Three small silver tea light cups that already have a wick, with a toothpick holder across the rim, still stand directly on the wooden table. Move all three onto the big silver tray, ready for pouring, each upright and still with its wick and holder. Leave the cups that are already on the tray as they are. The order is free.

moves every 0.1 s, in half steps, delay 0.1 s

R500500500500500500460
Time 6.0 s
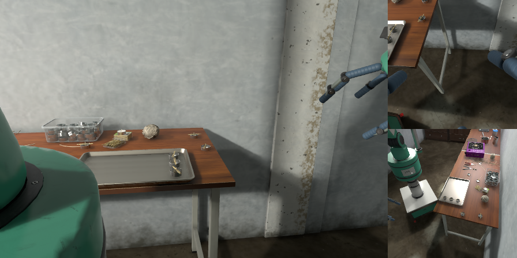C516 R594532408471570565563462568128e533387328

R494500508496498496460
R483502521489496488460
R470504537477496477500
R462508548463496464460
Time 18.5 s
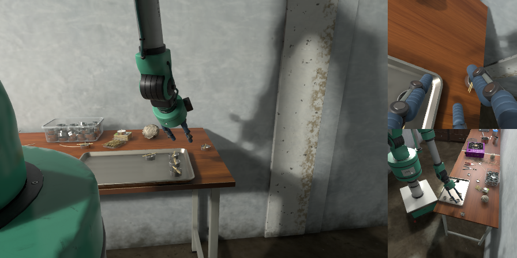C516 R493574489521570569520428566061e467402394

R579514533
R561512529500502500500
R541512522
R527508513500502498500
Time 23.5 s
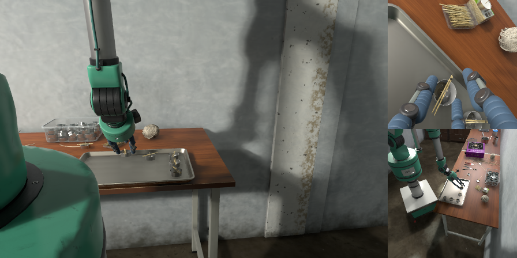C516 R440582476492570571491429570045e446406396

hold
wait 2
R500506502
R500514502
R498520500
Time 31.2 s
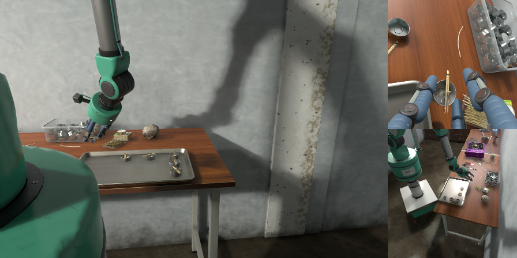C516 R406574488449570550451428549045e444405402

R551520436500526500500
R540528452500518498500
R523536471498510498500
R510528488
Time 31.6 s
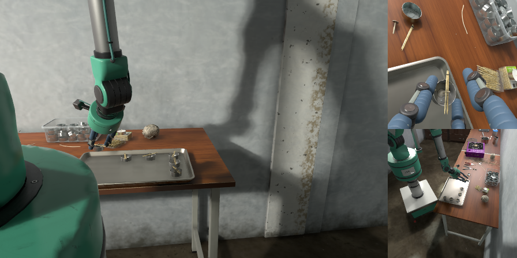C516 R416578475459570559460428557045e446403398

R502516498500500500500
hold
hold
hold
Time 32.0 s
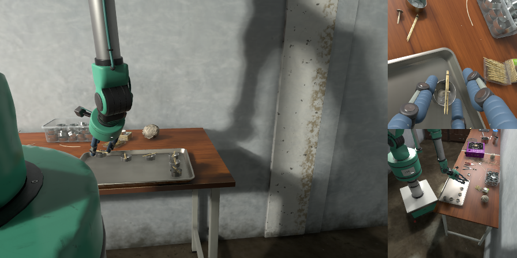C516 R418582473460570559461428558045e447406400

R500508500
R500518500
R498522500
R498518500
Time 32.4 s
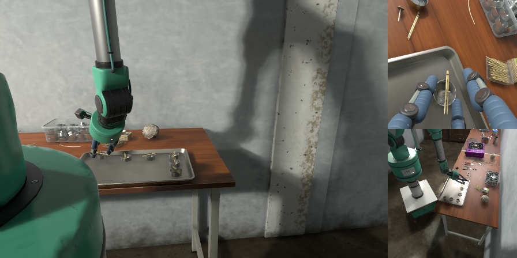C516 R418584474460570559461429558045e447407401

R500512500
R502510500500500500516
hold
hold
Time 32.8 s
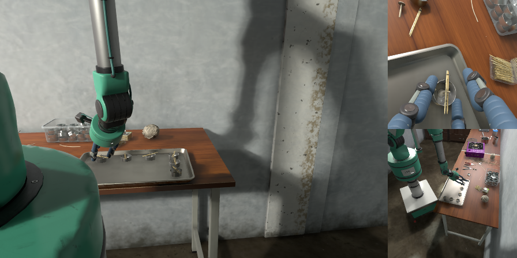C516 R418587474460570559461428558046e447410403

hold
hold
hold
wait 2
R500490498
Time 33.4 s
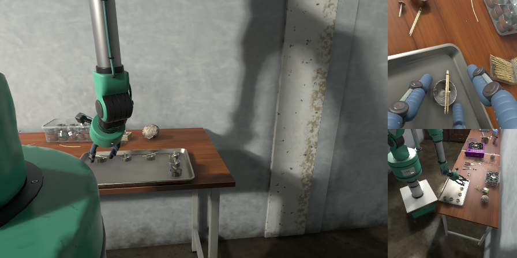C516 R418587474460570559461429558062e447410403

R502476496
R504452492
R506434488
R511416484
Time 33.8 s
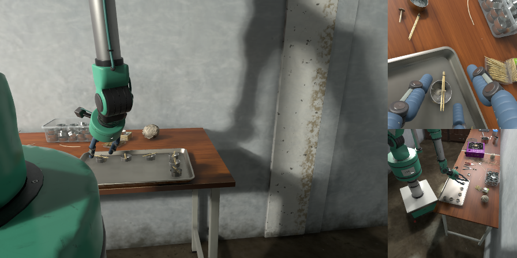C516 R418580473460570559461428558062e447406400

R513412481
R513418483
R511434482
R508456488
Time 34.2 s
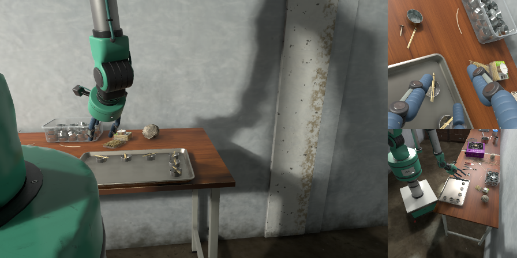C516 R421564469460570560461428558062e449391388

R506470492
hold
R500496498
hold
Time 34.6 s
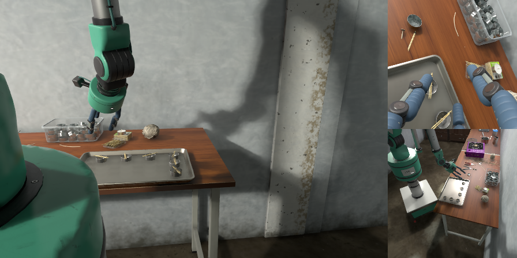C516 R422558467460570559461429558062e450385383

hold
hold
hold
hold
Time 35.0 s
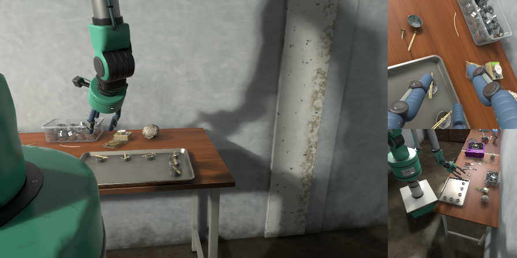C516 R422558467460570559461429558062e450385383

hold
hold
hold
hold
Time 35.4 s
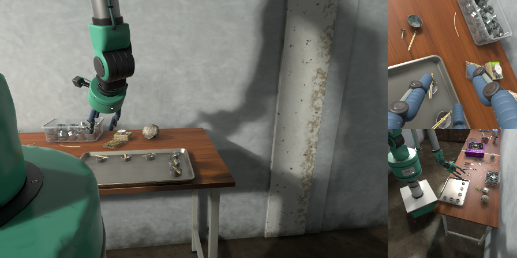C516 R422558467460570559461429558062e450385383

done
